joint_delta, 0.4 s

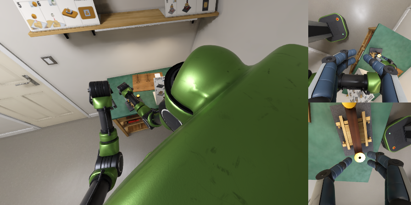R joints 13 19 75 -8 -58 -167, 621 -358 976, -7 3 -100, -91 41 7, 36, tips 0 -27 145, 12 26 146, -12 26 146. L joints -47 32 100 -17 -95 -160, 499 -176 1243, -1 0 -100, 94 -33 -1, 16, tips 0 17 146, 12 -16 146, -12 -16 147. Torso joints 822. Base. Head -54 57. Camera 76 -58 1814, 32 -43 -84, -81 -59 0

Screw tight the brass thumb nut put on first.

R500502478498521504501t500501500i500500500m500500500 L500500500500500500501t500499500i500500500m500500500 B500500500
